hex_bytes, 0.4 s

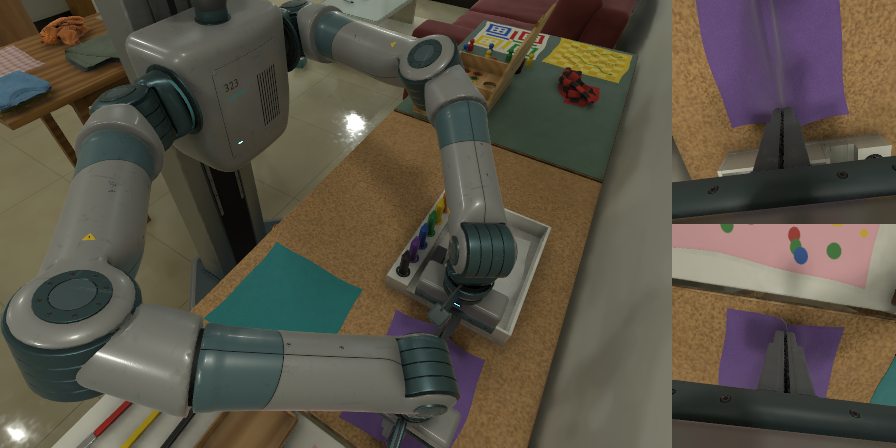R 93 669 142, 0 100 0, -84 0 55, 3. L 197 659 301, 0 100 0, -84 0 55, 2. Base. Camera 711, 0 76 66, 100 0 0

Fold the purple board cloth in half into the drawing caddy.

75E7CB46E800800800FEA75E7CF472800800800FFF800800800
